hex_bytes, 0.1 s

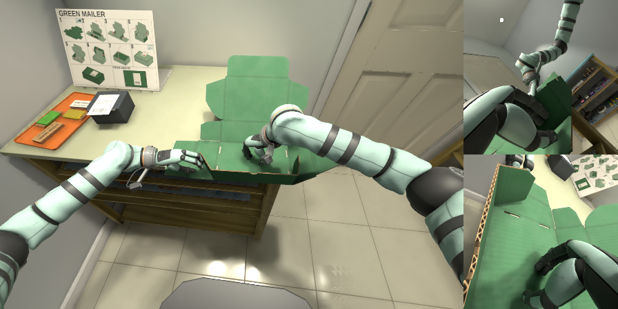R 63 491 360, 10 99 -10, -70 14 70, 34, tips 13 16 104, 18 61 105, 3 63 105. L -114 475 320, 67 74 6, -74 67 -8, 19, tips 13 -23 105, 18 -56 105, 4 -55 105. Base. Head 7 43. Camera 1329, -1 79 61, 100 2 0

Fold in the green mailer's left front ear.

80080080080080080083880080080080480F7FF8008008007D274587980983884DBF9800800800800800800800800800800800800800800
